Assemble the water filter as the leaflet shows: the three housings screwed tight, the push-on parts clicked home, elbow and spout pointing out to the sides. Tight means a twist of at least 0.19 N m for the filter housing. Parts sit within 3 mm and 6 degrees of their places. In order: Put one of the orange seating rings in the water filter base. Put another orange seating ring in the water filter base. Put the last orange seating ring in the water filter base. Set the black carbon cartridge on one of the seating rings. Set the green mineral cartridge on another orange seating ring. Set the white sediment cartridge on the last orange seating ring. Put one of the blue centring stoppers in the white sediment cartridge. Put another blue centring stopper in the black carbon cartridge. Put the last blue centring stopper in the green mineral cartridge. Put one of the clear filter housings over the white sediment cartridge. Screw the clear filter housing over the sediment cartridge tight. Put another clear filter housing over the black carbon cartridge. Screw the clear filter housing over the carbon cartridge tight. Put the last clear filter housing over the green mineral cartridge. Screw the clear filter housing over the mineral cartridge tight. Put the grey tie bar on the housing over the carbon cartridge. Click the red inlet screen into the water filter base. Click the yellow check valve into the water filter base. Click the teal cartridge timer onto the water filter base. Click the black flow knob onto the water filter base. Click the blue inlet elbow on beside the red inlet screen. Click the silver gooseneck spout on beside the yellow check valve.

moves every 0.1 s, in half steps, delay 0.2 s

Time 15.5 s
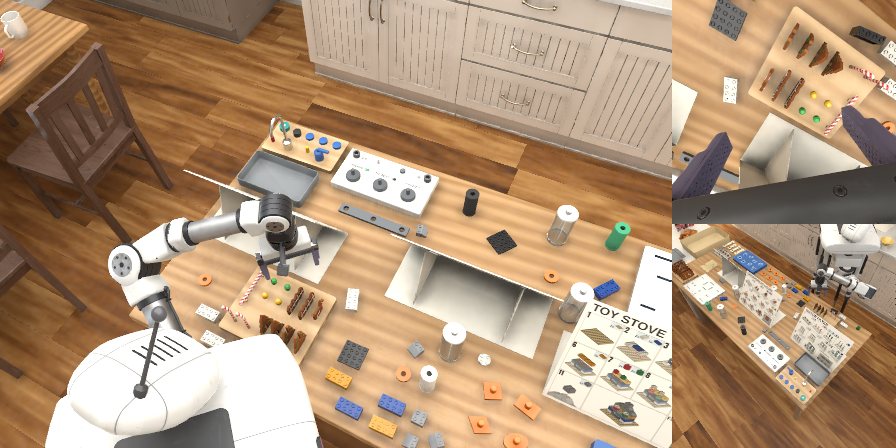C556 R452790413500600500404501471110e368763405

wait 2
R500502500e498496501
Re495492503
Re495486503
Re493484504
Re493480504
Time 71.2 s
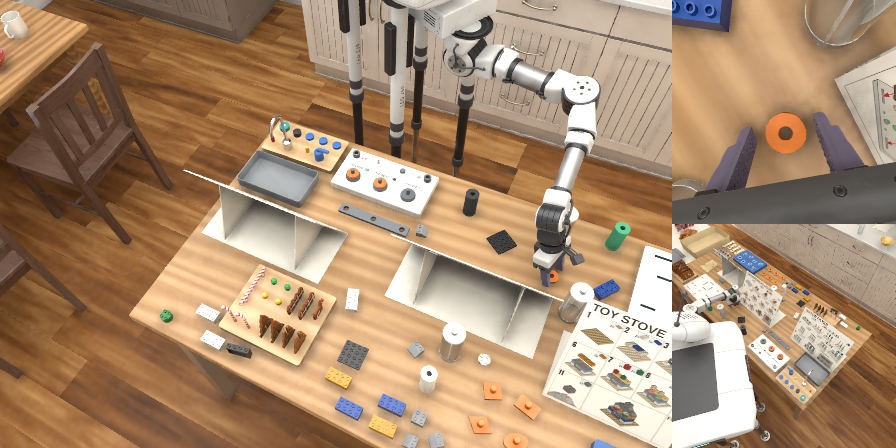C556 R626856435521596480431500428058e646776528

R500500500500500500460
R500500500500500500460
hold
R500500500500500500460
R500500500500500500490
R500500500500500500490
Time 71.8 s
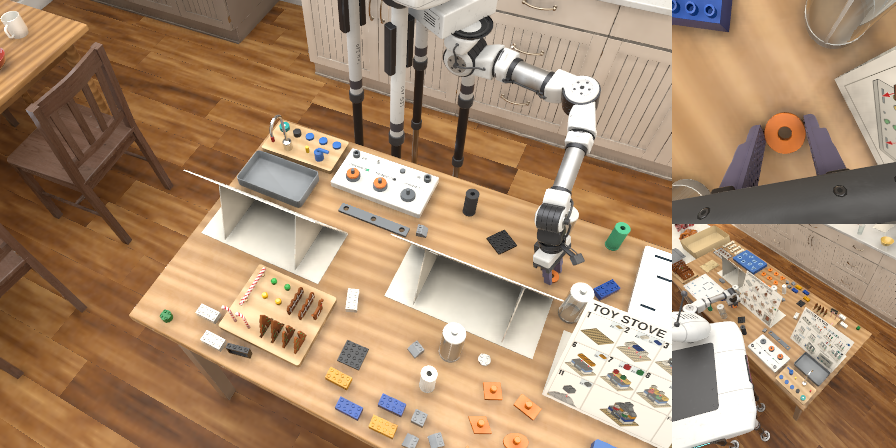C556 R626856435521596480431500428039e646776528

R500500500500500500490
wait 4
R498478499500502500500
R498452501500508500500
R489422507500516500500
R477406514500522500500
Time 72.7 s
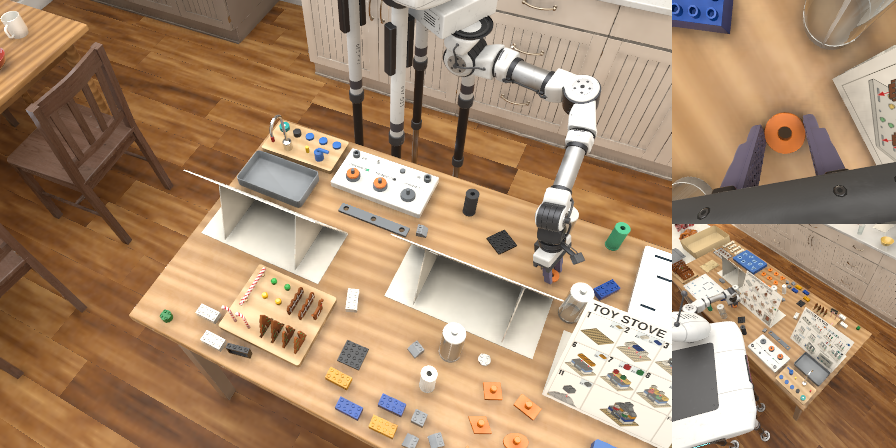C556 R626851435520596479429500429039e646773529

R459402525500528500500
R445410538500530500500
R432422546500528500500
R424432552502528501500
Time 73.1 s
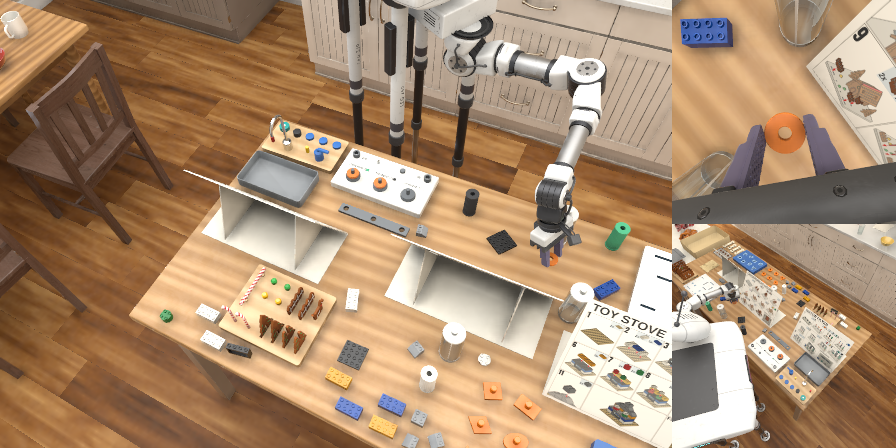C556 R620834439517595476419499441039e648765533

R416442556502530501500
R413452559502530501500
R409462564502528501500
R407468566502528501500
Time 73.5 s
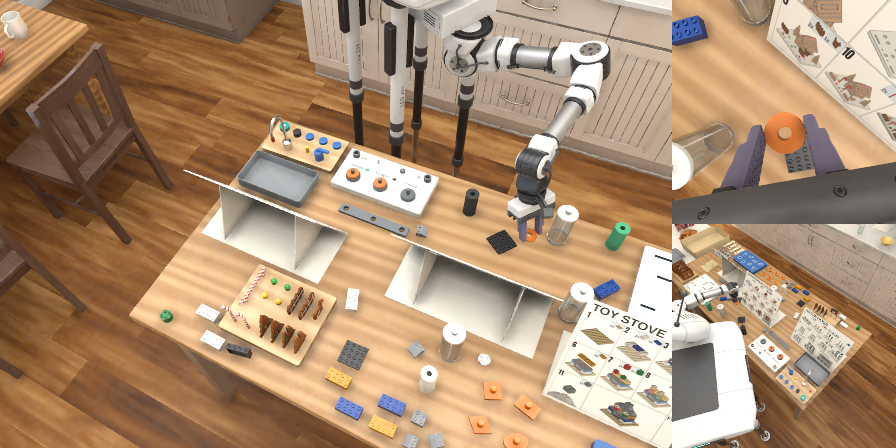C556 R602819452511595472408500462039e649754540

R405474565500530500500e501504498
R405480565500530500500e502522488
R405488565501528502500e496516484
R402492566502528501500e486498479
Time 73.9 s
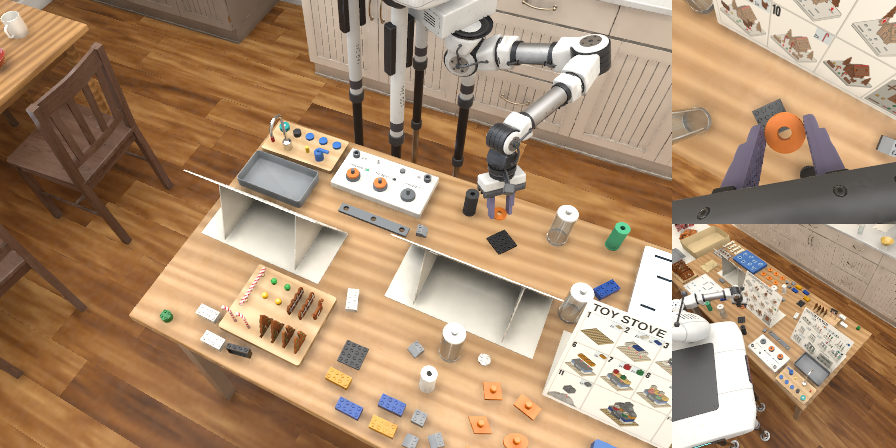C556 R583813465506595470402500482039e649753540

R402496566500530500500
R402500568500530500500
R404506567501530502500
R404512567502530501500
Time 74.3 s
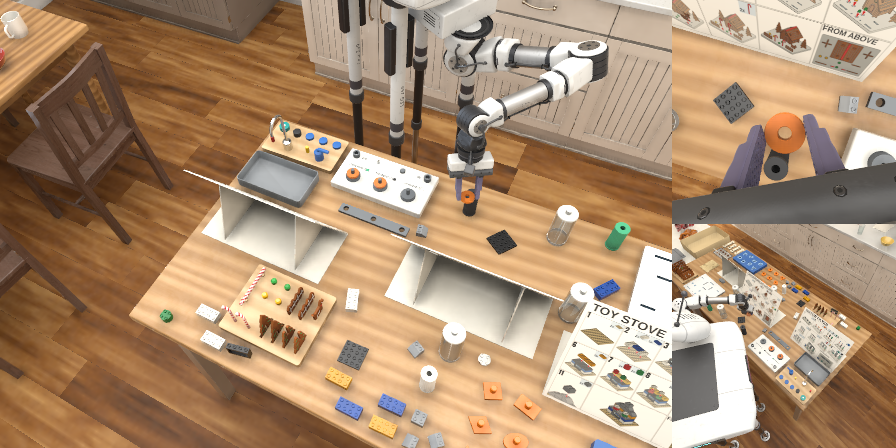C556 R563812479499595470400500503039e645752535

R405518565502528501500
R405526565500528500500
R409536564500528500500
R414546562500530500500
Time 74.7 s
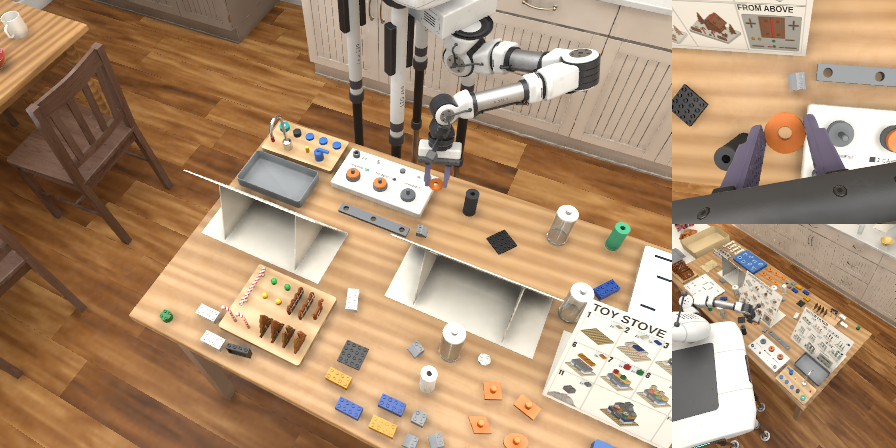C556 R543816493493595471403500523039e635751525

R425562553499530502500
R439574542501528502500
R463570526502520501500
R483556514500512500500
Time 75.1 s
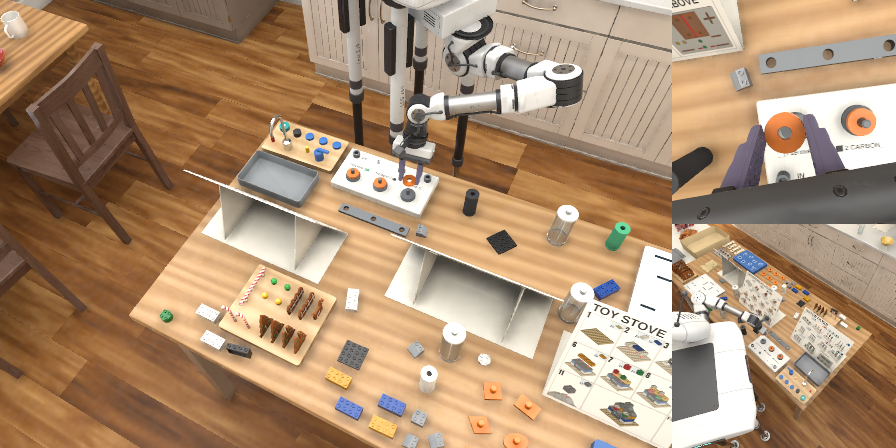C556 R528826503488595472409500541039e625753516

R494534505499506502500
hold
hold
hold
